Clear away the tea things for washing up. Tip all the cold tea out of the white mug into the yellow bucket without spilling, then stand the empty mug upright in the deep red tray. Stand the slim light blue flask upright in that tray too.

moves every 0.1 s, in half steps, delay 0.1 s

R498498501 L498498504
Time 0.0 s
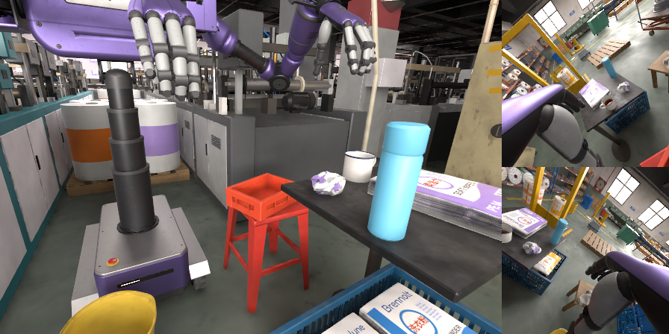C518 R455503412500600500545500411168t526482716i537682718m507683719r478684713l451681680e333432383 L577485499500600500454500589168t526518716i537318718m507317719r478316713l451319680e536488619

E499490
L498498501 E498465
E496432
E494402
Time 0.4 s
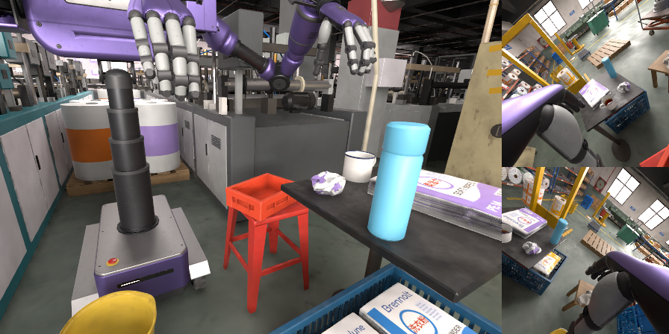C518 R455503412500600500545500411168t526482716i537682718m507683719r478684713l451681680e333432383 L577485499500600500454500589168t526518716i537318718m507317719r478316713l451319680e537488619

E493388
E493392
E495417
hold
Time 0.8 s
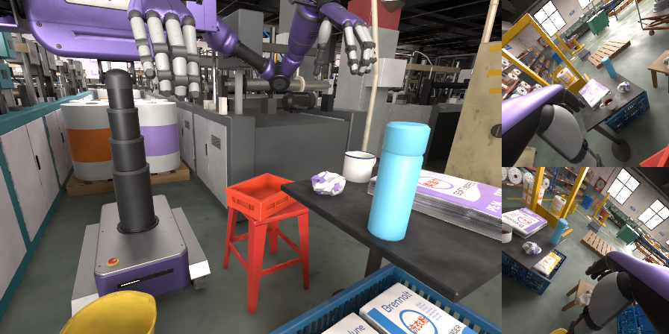C518 R455503412500600500545500411168t526482716i537682718m507683719r478684713l451681680e333432383 L577485499500600500454500589168t526518716i537318718m507317719r478316713l451319680e537488619

hold
hold
hold
hold
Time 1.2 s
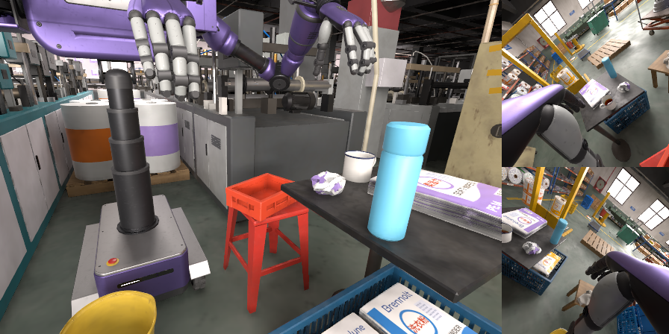C518 R455503412500600500545500411168t526482716i537682718m507683719r478684713l451681680e333432383 L577485499500600500454500589168t526518716i537318718m507317719r478316713l451319680e537488619

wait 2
E505499
E524497
E555494
E589490
E618488
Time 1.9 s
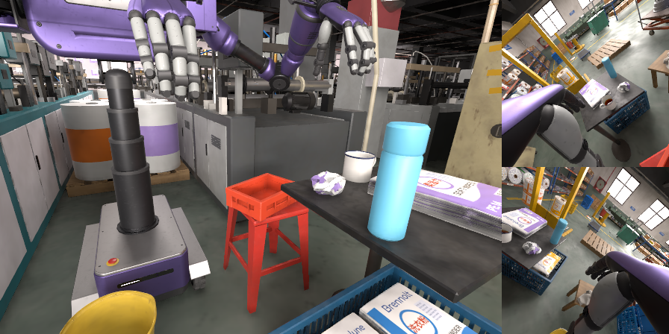C518 R455503412500600500545500411168t526482716i537682718m507683719r478684713l451681680e333432383 L577485499500600500454500589168t526518716i537318718m507317719r478316713l451319680e537488619

E634486
E635486
E621487
E593490
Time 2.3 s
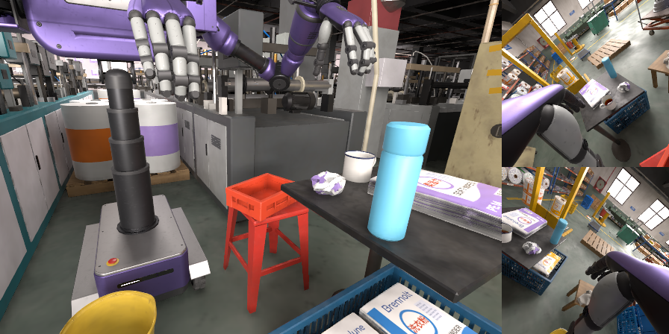C518 R455503412500600500545500411168t526482716i537682718m507683719r478684713l451681680e333432383 L577485499500600500454500589168t526518716i537318718m507317719r478316713l451319680e537488619

E557494
hold
hold
hold
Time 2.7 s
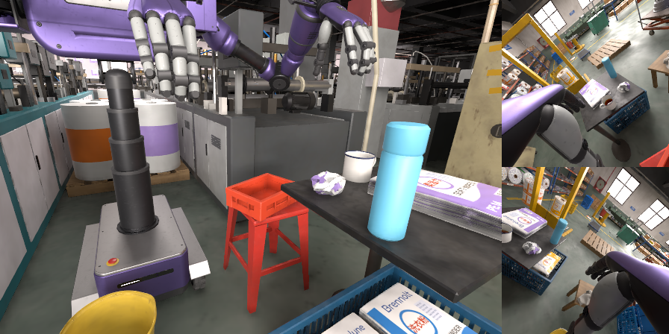C518 R455503412500600500545500411168t526482716i537682718m507683719r478684713l451681680e333432383 L577485499500600500454500589168t526518716i537318718m507317719r478316713l451319680e537488619

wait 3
E498500
E482504
E454511
E419519
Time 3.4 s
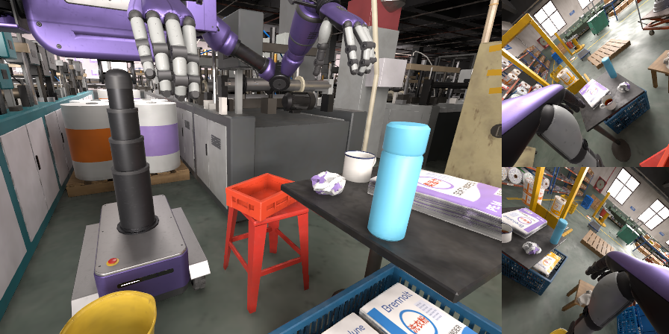C518 R455503412500600500545500411168t526482716i537682718m507683719r478684713l451681680e333432383 L577485499500600500454500589168t526518716i537318718m507317719r478316713l451319680e537488619

E388526
E370530
E367531
E380528
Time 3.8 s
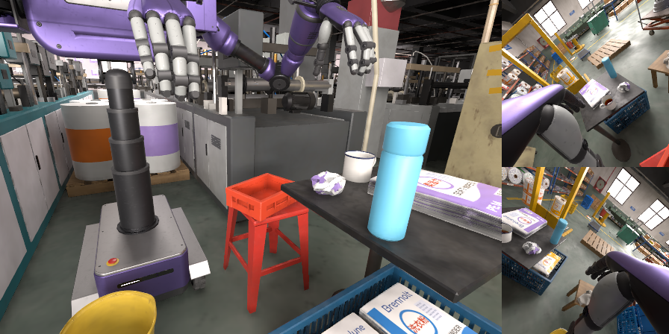C518 R455503412500600500545500411168t526482716i537682718m507683719r478684713l451681680e333432383 L577485499500600500454500589168t526518716i537318718m507317719r478316713l451319680e536488619

E408522
E445513
hold
hold
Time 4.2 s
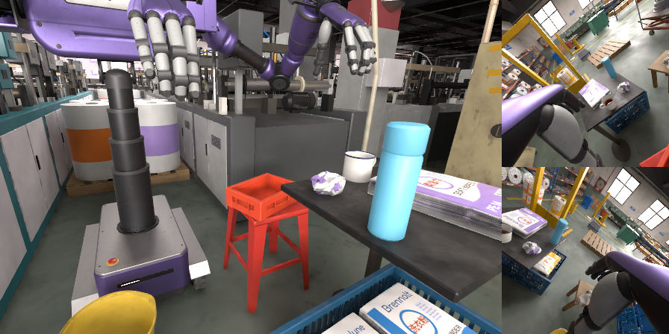C518 R455503412500600500545500411168t526482716i537682718m507683719r478684713l451681680e333432383 L577485499500600500454500589168t526518716i537318718m507317719r478316713l451319680e536488619

hold
hold
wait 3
Li501500500r500504501
Li502500500m501500500r500543500l501518508
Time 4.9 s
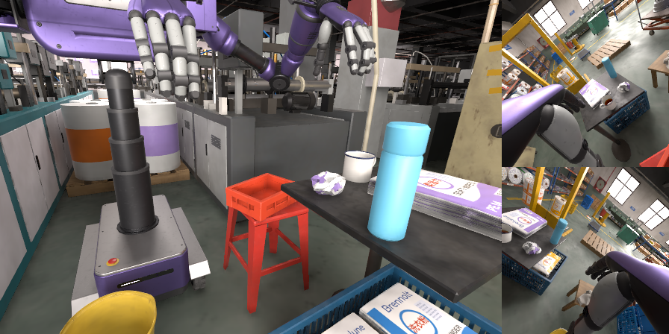C518 R455503412500600500545500411168t526482716i537682718m507683719r478684713l451681680e333432383 L577485499500600500454500589168t526518716i537318718m507317719r478316713l451319680e537488619

Li504500500m503500500r502594470l507569507
Lm504500500r504598425l512605469
Lr504557409l510583423
Lr502515442l504535427
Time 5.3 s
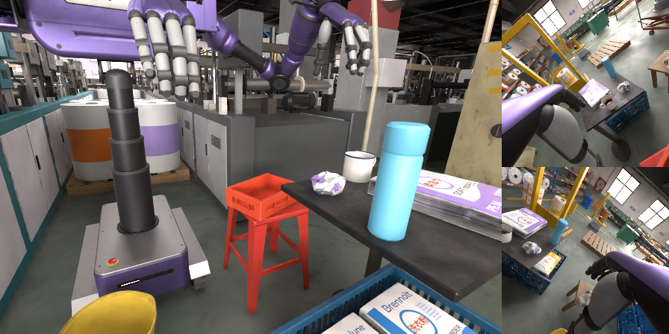C518 R455503412500600500545500411168t526482716i537682718m507683719r478684713l451681680e333432383 L577485499500600501454500589168t526519716i541318718m511317719r481425655l461419666e537488619

Lr501501479l500501465
Ll501499492
L499500498t500495501i501508501m500505500r500500498l501499493
L500508486t500488502i501515501m500512500l501499494
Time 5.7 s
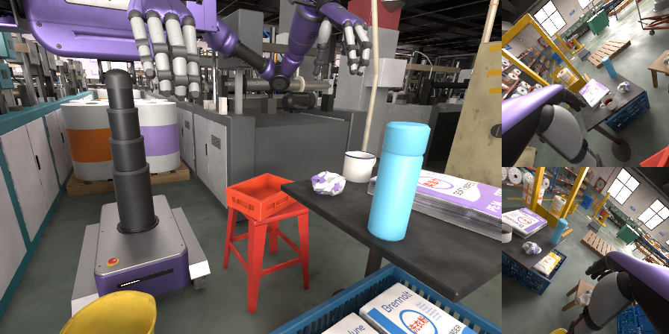C518 R455503412500600500545500411168t526482716i537682718m507683719r478684713l451681680e333432383 L577485499500600500454500589168t526519716i541318719m511317719r483430617l463433610e537488619

L500516468498504501500t500488501i500513500m500512500
L504528445498510504500t500487500i500511500m500512500
L506536431494516506500t500490500i500512500m500512500
L509540424492524510500t500488500i500512500m500512500
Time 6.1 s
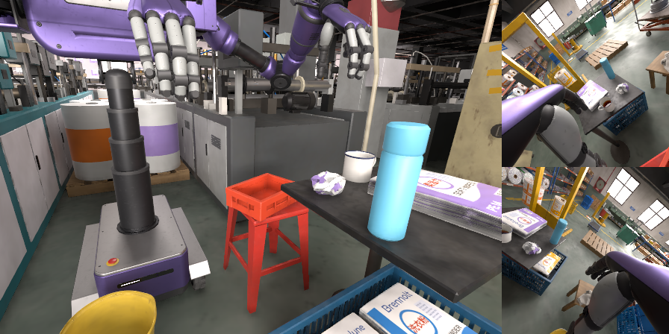C518 R455503412500600500545500411168t526482716i537682718m507683719r478684713l451681680e333432383 L577488492498600501457498590144t526504718i541335719m511331719r483430616l463432605e539485616

L510538426488528511500t500488500i500510500m500512500
L510536428485528510500t500489500i500505500m500505500
L508534432485526510500t500497500i500503500m500505500e511516437
L507534435485522510500t500501500i500501500m500501500e510520428
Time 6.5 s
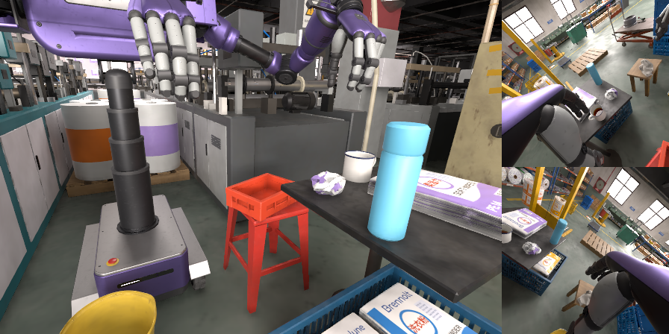C518 R455503412500600500545500411168t526482716i537682718m507683719r478684713l451681680e333432383 L579497476488599503478494597115t526489718i541349719m511346719r483430616l463431605e545480607

L509532434487522509500t500494500i500505500m500505500r500500497l500500498
L508534432487522509500t500499500i500501500m500501500r500500499l500500499
L508534432488522508500t500491500i500504500m500505500r500499497l501500497
L506534433491522508500t500501500i500498500m500501500r500500501l501500501
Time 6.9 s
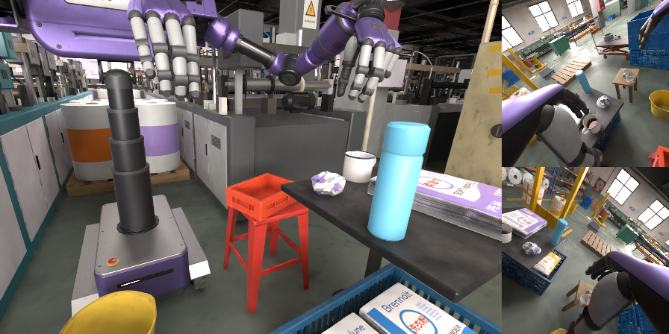C518 R455503412500600500545500411168t526482716i537682718m507683719r478684713l451681680e333432383 L580504461478598503498496600108t527485718i541352719m511349719r483430614l462431603e548481590

L506534433496522508500r500500502
L506536431496522508500
L505540432497522507500m500499500
L504546437499522506500
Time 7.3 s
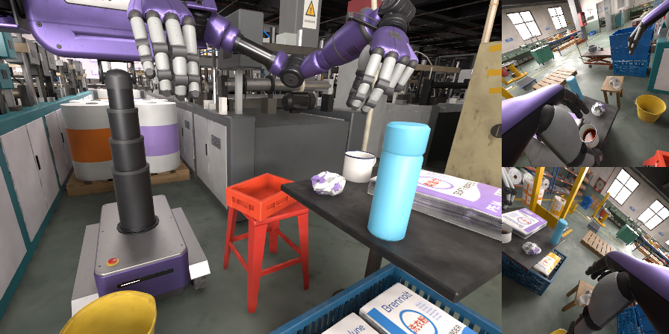C518 R455503412500600500545500411168t526482716i537682718m507683719r478684713l451681680e333432383 L581513445468594507520499598108t526485718i541351719m511351719r483430616l463431604e548482559

L502552446499520503500
L500558461500514500500e487474405
L499558477501508497500e489480433
L499546491498502494500
